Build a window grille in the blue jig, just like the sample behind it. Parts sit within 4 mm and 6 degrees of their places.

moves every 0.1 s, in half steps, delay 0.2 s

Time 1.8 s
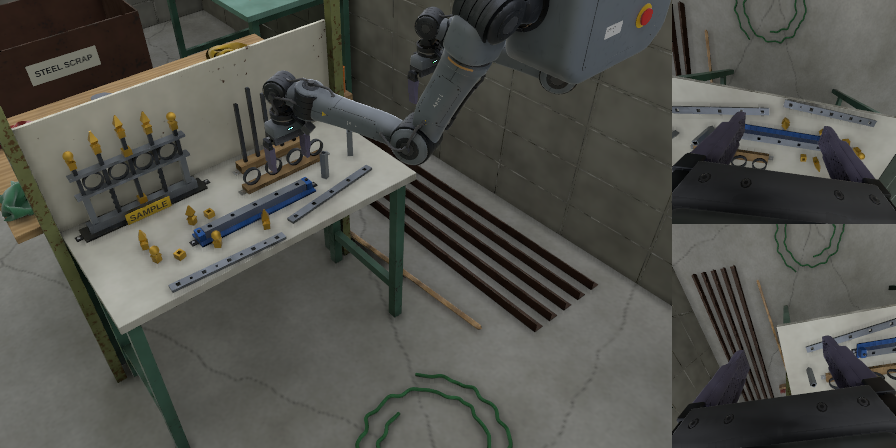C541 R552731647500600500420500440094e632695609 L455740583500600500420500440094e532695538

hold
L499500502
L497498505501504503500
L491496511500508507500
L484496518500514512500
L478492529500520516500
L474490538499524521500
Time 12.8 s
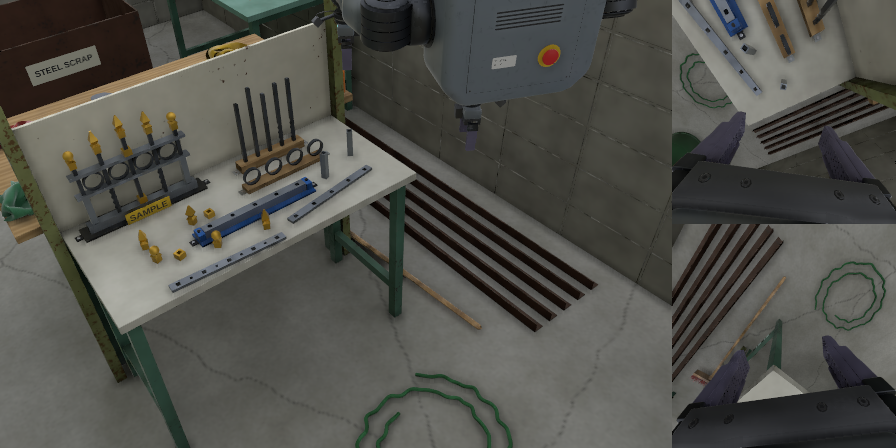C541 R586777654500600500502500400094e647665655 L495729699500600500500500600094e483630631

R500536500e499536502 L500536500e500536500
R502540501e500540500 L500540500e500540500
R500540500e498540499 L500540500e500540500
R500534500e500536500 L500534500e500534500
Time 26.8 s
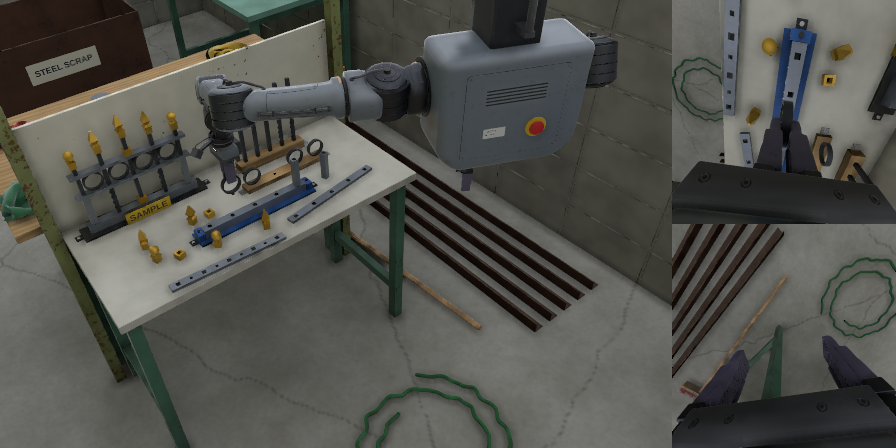C541 R586816654500600500502500400094e648705655 L405773607500600500442500582011e432676544

L458522404
L457526406
L456530407e512508465
L455534409499502502500e508510475
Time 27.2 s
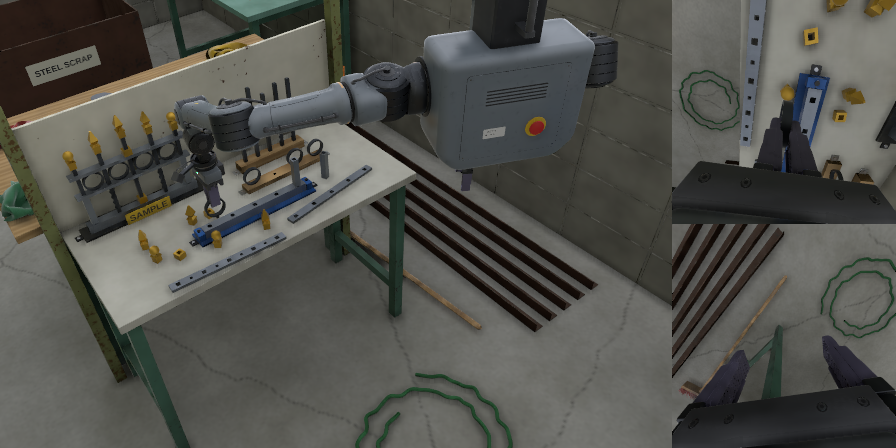C541 R586816654500600500502500400094e648705655 L394777582501600500443500582011e435678528

L455540412e508506484
L457548413e496498502
L461552422e490490520
L471550447e490492531
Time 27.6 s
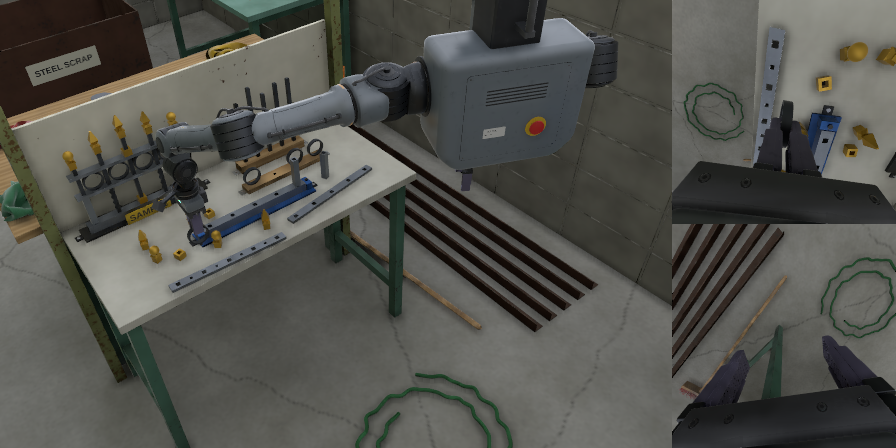C541 R586816654500600500502500400094e648705655 L386784565500600500444500583011e436680524

L484546469e489500533
L494528487
hold
hold
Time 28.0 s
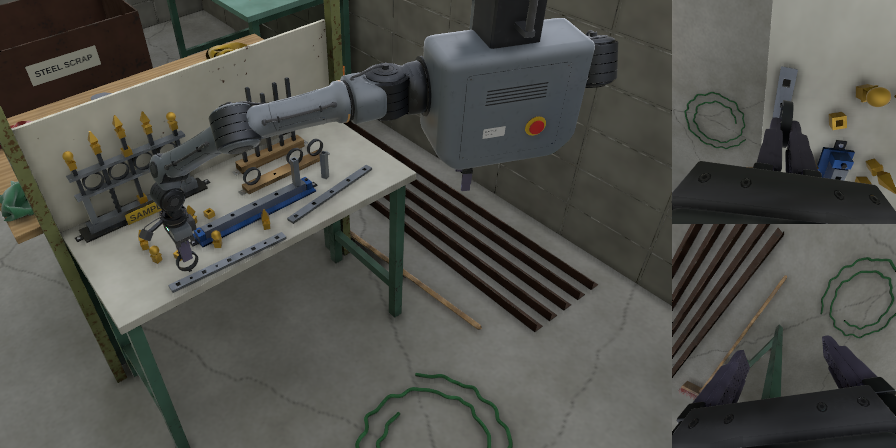C541 R586816655500600500502500400094e648705655 L379796552500600500444500583011e434678531

hold
L500508500
L500516500
L500518500
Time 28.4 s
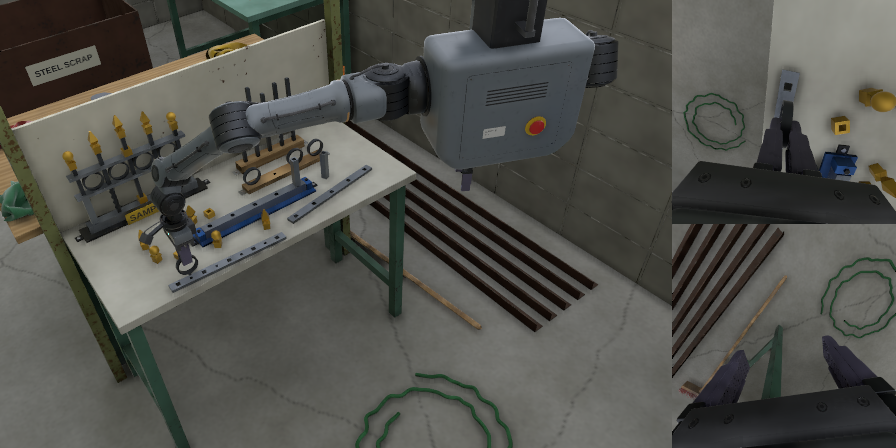C541 R586816654500600500502500400094e648705655 L379797551500600500444500583011e434679531

L500516500
L500516500
L500514500
L500508500
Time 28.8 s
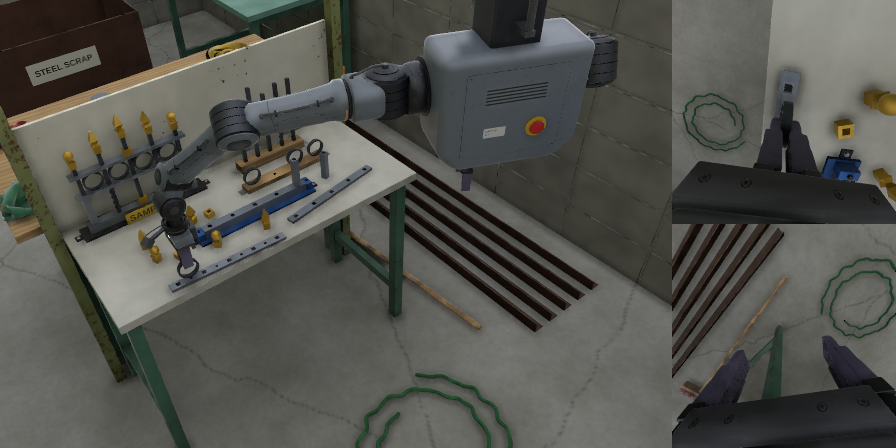C541 R586816654500600500502500400094e648705655 L379800551500600500444500583011e433679535

hold
hold
L500502500500500500515
hold
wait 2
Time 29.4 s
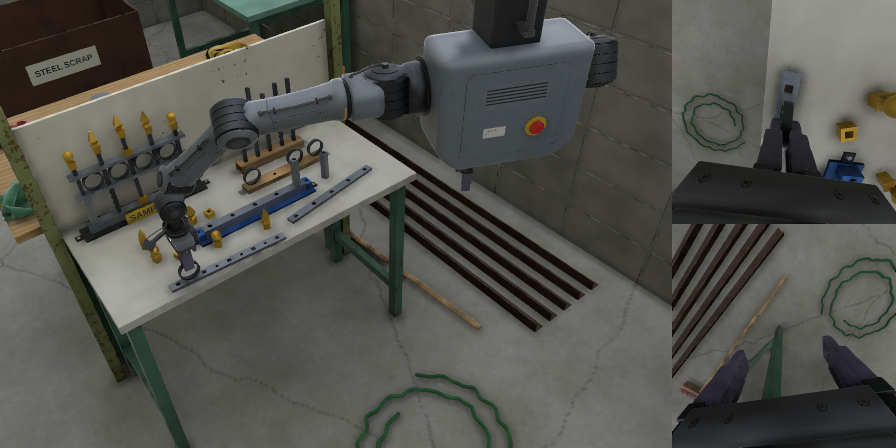C541 R586816654500600500502500400094e648705655 L379802551500600500444500583011e433679537

L500500500
hold
hold
hold
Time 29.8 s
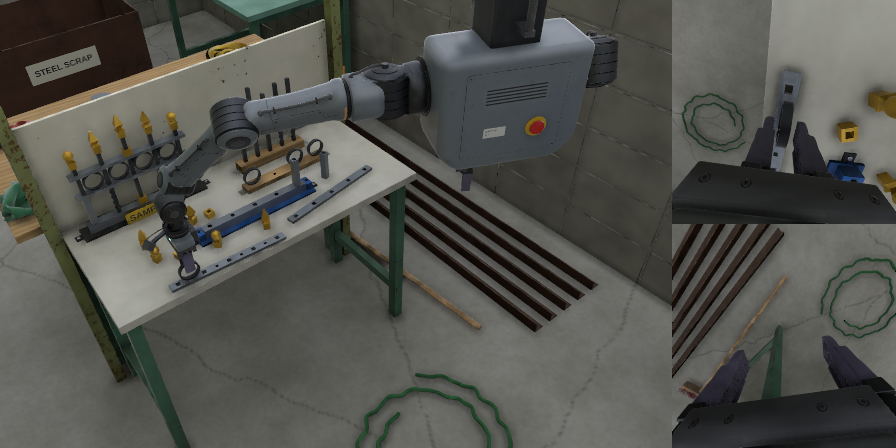C541 R586816654500600500502500400094e648705655 L379803551500600500444500583026e433680537

hold
hold
L499472502499506502500
L500442507498512503516e509482451
L501422522497522505500
